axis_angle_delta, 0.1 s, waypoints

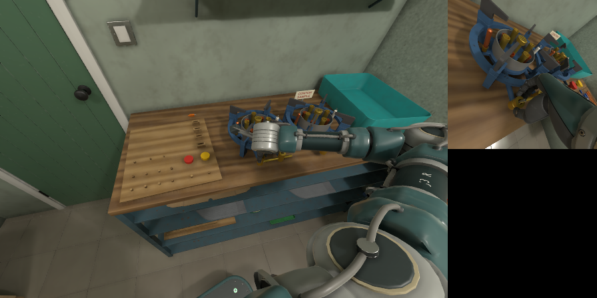R 421 -369 73, 0 0 -100, 53 -85 0, 24, tips 16 25 125, 25 64 126, 6 64 126, -10 43 56, -22 41 50. Base. Head -28 48. Camera 122 -42 583, 59 -31 -75, -47 -88 0

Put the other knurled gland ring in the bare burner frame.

position: 0.0 -0.1 0.0; rotation: 0.00 0.00 1.00 26.0; gripper: 3.7; thumb: -0.1 -0.6 0.0; index: 0.0 0.8 0.0; middle: 0.0 1.0 0.0; ring: 0.0 0.0 0.3; little: 0.0 -0.1 0.3
base: 0.1 0.0 0.0
head: 0.3 0.1
